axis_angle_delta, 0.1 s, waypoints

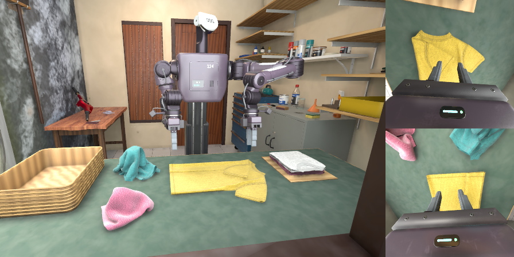R 447 -188 152, 21 0 -98, -98 1 -21, 41. L 451 163 151, 20 0 -98, 98 -1 20, 39. Base. Camera 1250 -227 453, -95 14 -27, 15 99 0

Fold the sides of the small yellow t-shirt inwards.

right position: 0.7 -0.1 -0.1; rotation: 0.10 -0.99 -0.03 0.3; gripper: 3.8
left position: 1.4 -0.5 0.0
base: 0.0 0.0 0.0
